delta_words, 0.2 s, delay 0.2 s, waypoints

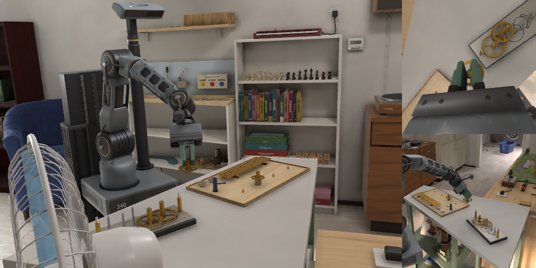R -56 349 1117, 7 76 -64, -99 0 -11, 13. Base. Camera 512, -1 24 97, 100 5 0

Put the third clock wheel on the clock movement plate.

R left 82 near 69 cw 11 close 13 B500500500
